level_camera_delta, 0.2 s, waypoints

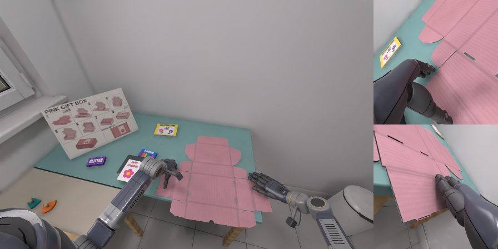R 387 756 326, -7 97 25, -59 -24 77, 31, tips 55 104 74, 27 145 95, 4 155 100, -18 145 97, -40 120 88. L -84 699 393, -3 100 -7, -35 -8 -93, 96, tips 15 12 123, 21 -106 124, 2 -109 124, -13 -107 122, -28 -104 102. Base. Camera 1447, 0 66 75, 100 0 0

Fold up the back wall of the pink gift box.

R495500475500501500498t501500500i500500501m501498502r500500500l499503497 L508504490498505500500t500500500i500500500m502504501 B500500500
